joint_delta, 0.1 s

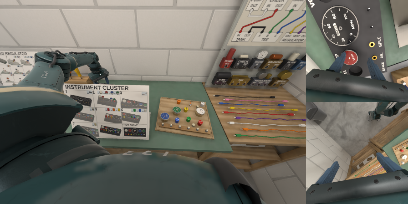R joints 17 120 0 99 122 -102 8, 313 -475 446, 0 0 -100, 0 100 0, 110. L joints 83 63 -116 34 116 -70 47, 433 665 89, 0 -1 -100, -99 17 0, 63. Torso joints 497. Base. Head 31 47. Camera 97 41 575, 58 35 -73, 52 -86 0

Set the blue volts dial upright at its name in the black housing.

R499500500500500500500500 L500499500499500500500500 B517472529 E499500
